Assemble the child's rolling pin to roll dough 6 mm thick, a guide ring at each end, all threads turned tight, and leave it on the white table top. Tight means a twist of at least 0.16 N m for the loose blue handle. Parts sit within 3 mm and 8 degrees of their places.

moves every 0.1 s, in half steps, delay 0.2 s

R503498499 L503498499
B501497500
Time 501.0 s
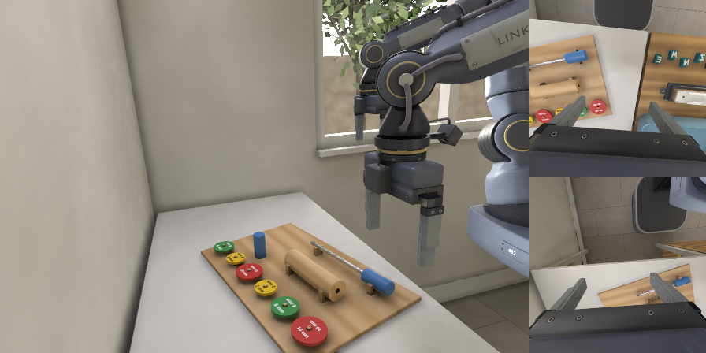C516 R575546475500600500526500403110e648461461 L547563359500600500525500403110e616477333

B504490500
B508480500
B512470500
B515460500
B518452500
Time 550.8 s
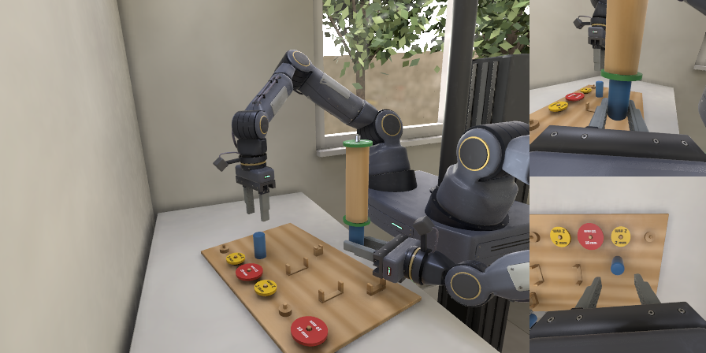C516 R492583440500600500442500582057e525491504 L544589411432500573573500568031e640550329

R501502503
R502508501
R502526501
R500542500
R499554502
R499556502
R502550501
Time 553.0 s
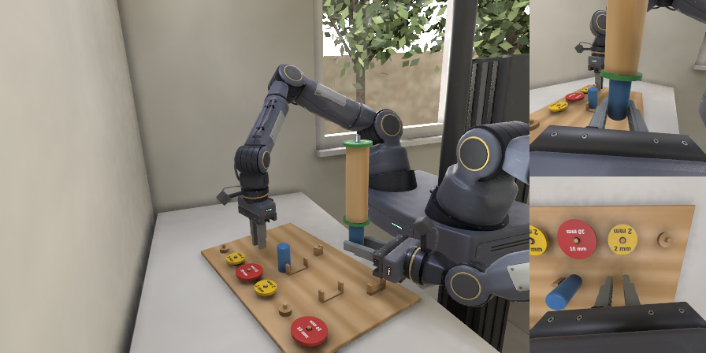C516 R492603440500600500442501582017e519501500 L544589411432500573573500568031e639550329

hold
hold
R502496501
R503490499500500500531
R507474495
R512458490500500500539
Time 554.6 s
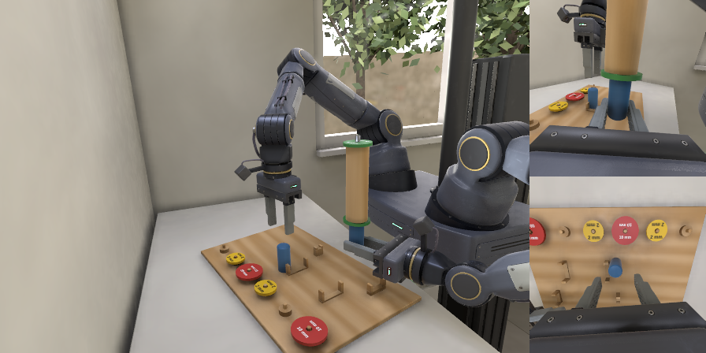C516 R506584423500600500442500582056e527492491 L544589411432500573573500568031e639550329

hold
hold
R501502503
R501510503
R502526501
R502540501
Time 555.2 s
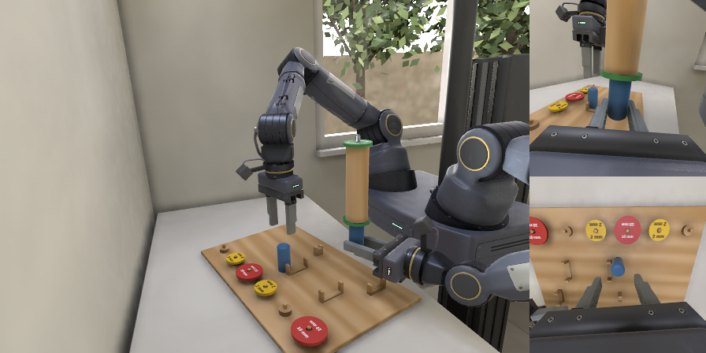C516 R507584422500600500442500582056e527492491 L544589411432500573573500568031e639550329

R502548501
R501550503
R502544501
R501538503
R501530503
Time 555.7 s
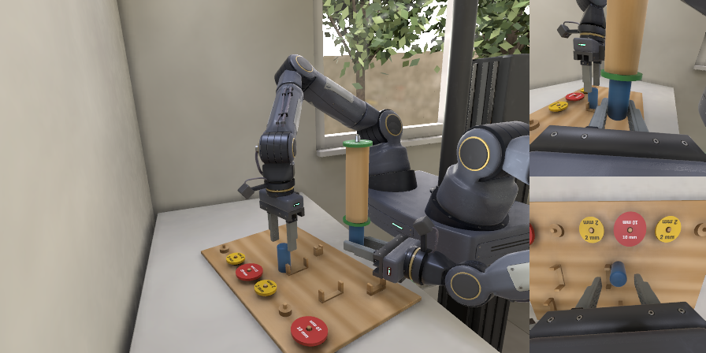C516 R507595422500600500442500582056e524496488 L544589411432500573573500568031e639550329

R501526503
R502516501
R501508503
hold
hold
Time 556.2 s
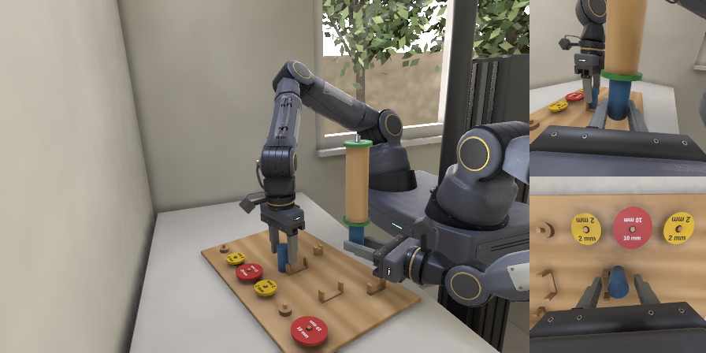C516 R507602422500600500442500582056e522500486 L544589411432500573573500568031e639550329

R502498501500500500460
R502498501500500500460
R502500501499500502460
hold
hold
R501498503500500500460
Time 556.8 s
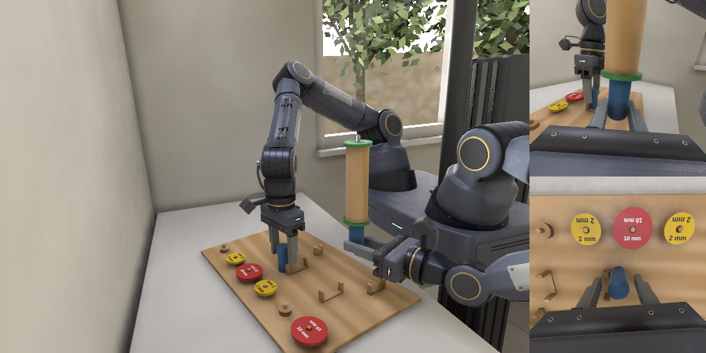C516 R507603422500600500443500582054e522500485 L544589411432500573573500568031e639550329

R503498504500500500468
hold
hold
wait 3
R501494503
R501490503
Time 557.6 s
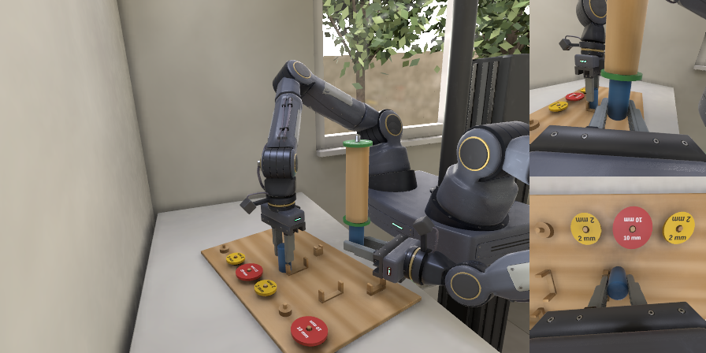C516 R507603422500600500443500582031e522500486 L544589411432500573573500568031e639550329

R502476501
R502460501
R502438501500496500500
R504424502500494500500
R509406500500490500500
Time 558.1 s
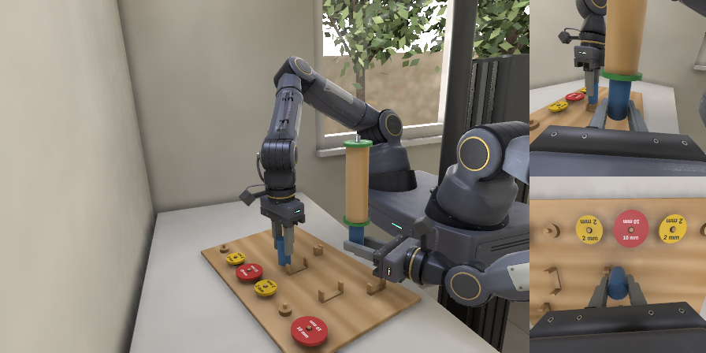C516 R507597422500600500442500582031e524498487 L544589411432500573573500568031e639550329

R514396498500484500500
R519390499501482498500
R522388498501482498500
R526392498500482500500
R529394497500480500500
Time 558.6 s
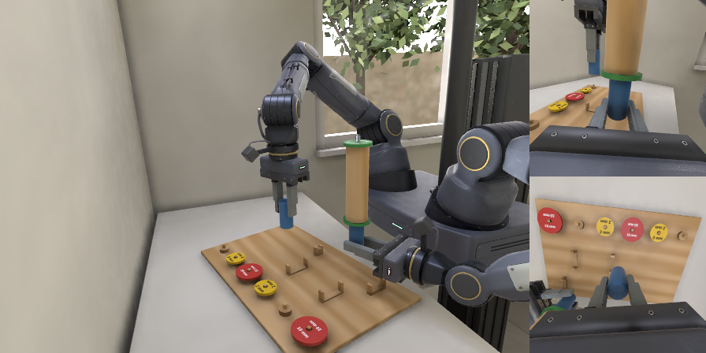C516 R510571421500600500433500574031e530487492 L544589411432500573573500568031e639550329

R534396495500480500500
R539396494500480500500
R547394493500478500500
R551400493500476500500
R557404491500474500500
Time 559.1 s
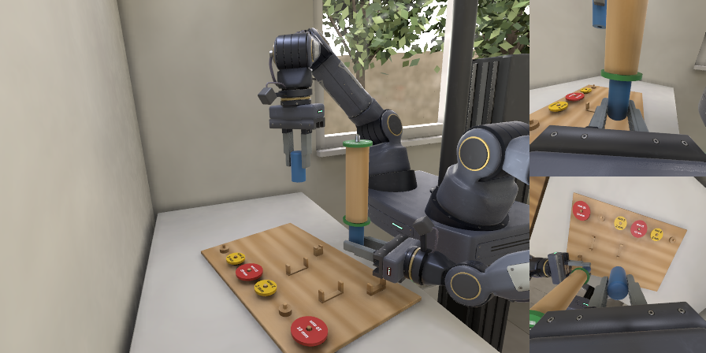C516 R519543420500600500420500560031e537479496 L544589411432500573573500568031e639550329

R565408489500474500500
R574424487501472498500
R583436485500468500500
R582458486500468500500
R568480491500474500500
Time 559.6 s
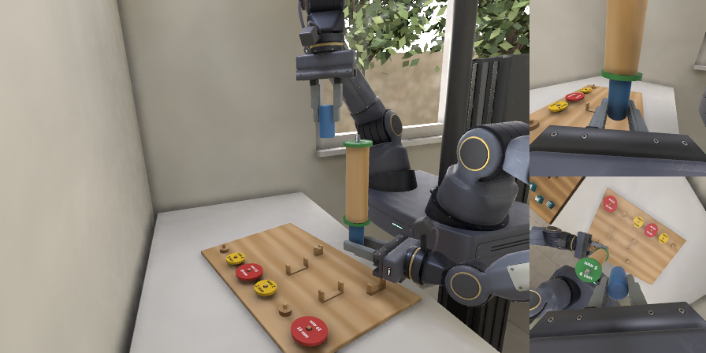C516 R535520416500600500408500539031e545473494 L544589411432500573573500568031e639550329

R544494494500482500500
R523498499500490500500
R508498502
hold
hold
